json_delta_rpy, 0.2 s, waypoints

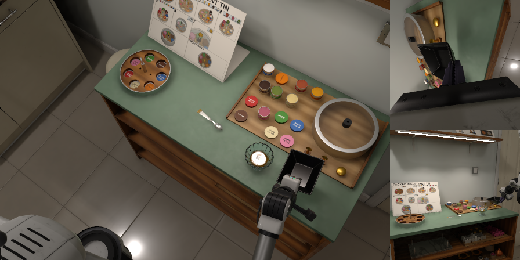R 649 -416 129, 58 -19 -79, -81 1 -59, 3. Base. Camera 229 -345 1312, 39 23 -89, 35 -93 -9

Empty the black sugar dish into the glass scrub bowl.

{"arm": {"position": {"x": -4.0, "y": -7.6, "z": -27.3}, "rotation": {"roll": 4.7, "pitch": -3.5, "yaw": -7.1}, "grip": 0.00}}
